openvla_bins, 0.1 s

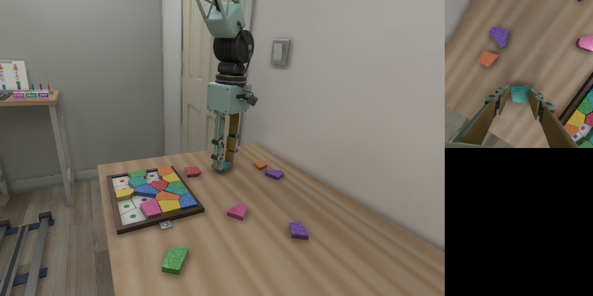R 6 36 780, -7 93 37, -58 26 -77, 54. Camera 356, 7 -93 -37

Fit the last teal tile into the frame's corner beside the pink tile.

126 122 122 129 122 125 74
